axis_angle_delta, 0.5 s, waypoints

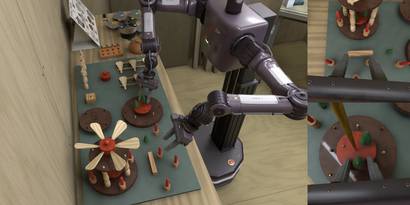R 501 2 78, 33 36 -88, 71 -71 -2, 36. L 529 379 196, 59 -16 -79, -26 -97 0, 44. Base. Camera 810 979 1127, -24 -65 -72, -94 35 0

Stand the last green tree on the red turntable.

right position: -1.3 -2.2 1.6; rotation: 0.23 -0.08 -0.97 0.8
left position: 0.6 -2.5 -1.7; rotation: 0.11 0.12 -0.99 6.3
base: 0.0 0.0 0.0
